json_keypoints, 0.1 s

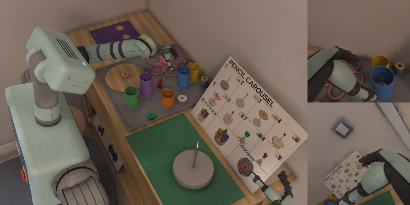R 494 -402 368, 24 97 -7, 90 -25 -37, 81, tips 13 -10 103, 18 89 104, 3 90 105. L 619 279 144, 40 -35 -85, -66 -75 0, 72, tips 13 3 105, 18 -82 105, 3 -82 105. Base. Camera 49 -641 1116, 30 58 -75, 89 -45 1
{"right": {"points": [465.3, -518.0, 375.4, 449.4, -389.3, 386.0, 539.5, -414.5, 349.0], "thumb": [12.6, -10.4, 103.3], "index": [17.8, 89.0, 104.3], "middle": [3.4, 89.6, 105.3]}, "left": {"points": [570.8, 320.2, 246.2, 588.6, 244.0, 144.3, 649.1, 313.2, 144.6], "thumb": [12.8, 3.0, 104.5], "index": [17.8, -81.7, 105.3], "middle": [3.5, -81.6, 105.2]}, "base": [0.0, 0.0, 0.000]}

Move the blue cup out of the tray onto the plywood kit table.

{"right": {"points": [465.4, -518.3, 375.3, 449.5, -389.6, 385.9, 539.6, -414.7, 348.9]}, "left": {"points": [580.0, 308.2, 245.7, 601.3, 231.7, 144.7, 660.0, 302.6, 145.3], "thumb": [13.0, 2.8, 104.9], "index": [17.7, -81.3, 105.8], "middle": [3.5, -81.8, 105.2]}}
